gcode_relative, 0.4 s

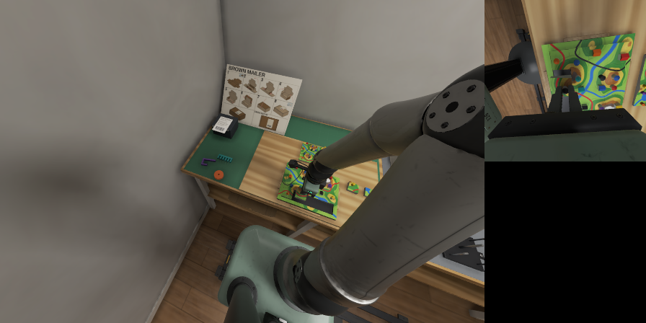R 342 35 92, 0 -1 -100, 100 -3 0, 12. Base. Camera -3 176 724, 51 20 -84, 37 -93 0

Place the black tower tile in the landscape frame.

G91 G1 X0.5 Y3.4 Z-7.4 A0.2 B0.3 C0.9 S0.0
